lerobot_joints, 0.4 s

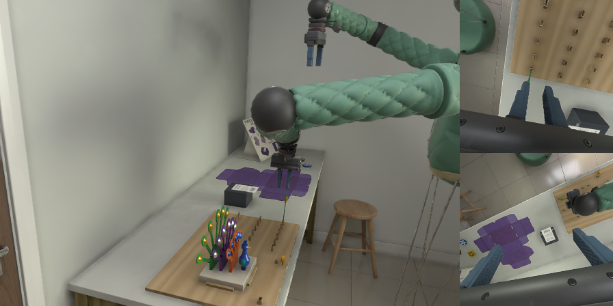R joints 114 42 -90 116 -67 97 -105, 633 -109 663, 0 0 -100, 0 100 0, 110. L joints 83 37 -107 114 74 -74 1, 656 84 193, 2 2 -100, 98 19 3, 22. Torso joints 860. Camera 198 1367 688, 46 -84 -26, -87 -49 3
{"right_j1.pos": 114.5, "right_j2.pos": 42.1, "right_j3.pos": -90.1, "right_j4.pos": 115.9, "right_j5.pos": -66.9, "right_j6.pos": 96.5, "right_j7.pos": -104.8, "right_grip.pos": 100, "left_j1.pos": 82.8, "left_j2.pos": 37.1, "left_j3.pos": -107.0, "left_j4.pos": 113.6, "left_j5.pos": 73.5, "left_j6.pos": -73.7, "left_j7.pos": 1.3, "left_grip.pos": 20, "t1.pos": 859.8}

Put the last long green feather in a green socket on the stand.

{"right_j1.pos": 114.5, "right_j2.pos": 42.1, "right_j3.pos": -90.1, "right_j4.pos": 116.0, "right_j5.pos": -66.9, "right_j6.pos": 96.5, "right_j7.pos": -104.8, "right_grip.pos": 100, "left_j1.pos": 79.8, "left_j2.pos": 34.4, "left_j3.pos": -107.5, "left_j4.pos": 111.7, "left_j5.pos": 70.6, "left_j6.pos": -72.1, "left_j7.pos": 3.3, "left_grip.pos": 20, "t1.pos": 860.1}
